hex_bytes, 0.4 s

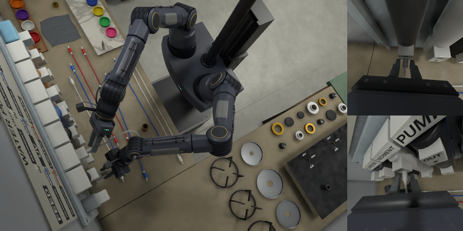R -122 954 148, -30 60 -74, -38 64 67, 26. L -83 1124 64, -52 77 -37, -49 9 87, 26. Base. Camera 2087, 18 94 28, 98 -18 0

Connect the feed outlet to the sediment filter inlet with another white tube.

84782373E7C781681AC398307D173A8217F67D2C44804801800
